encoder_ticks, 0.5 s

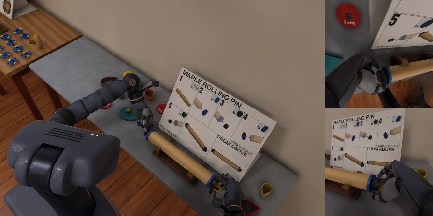R joints 21 63 -47 126 27 -26 81, 471 -128 862, 15 71 -69, 98 1 22, 29, tips 15 17 125, 15 77 125, 6 44 74, -10 40 66, -21 39 59. L joints 38 45 -30 86 91 -100 62, 469 223 856, -60 -71 -36, -50 -1 87, 29, tips 15 -17 124, 15 -77 126, 7 -44 74, -10 -40 66, -21 -39 60. Torso joints 635. Base. Camera 19 -274 1795, 48 44 -76, 68 -73 0
2284,2764,1516,3480,2361,1758,2972,29,15,17,125,15,77,125,6,44,74,-10,40,66,-21,39,59,2478,2562,1704,3031,3085,915,2749,29,15,-17,124,15,-77,126,7,-44,74,-10,-40,66,-21,-39,60,635,0,0,2048

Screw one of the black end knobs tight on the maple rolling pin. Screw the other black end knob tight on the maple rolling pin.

2321,2769,1491,3474,2415,1743,2956,5,16,34,121,17,61,122,6,43,72,-10,40,65,-21,39,58,2467,2571,1713,3052,3079,934,2737,6,16,-36,121,17,-57,122,7,-44,72,-10,-40,64,-21,-39,58,635,0,0,2048
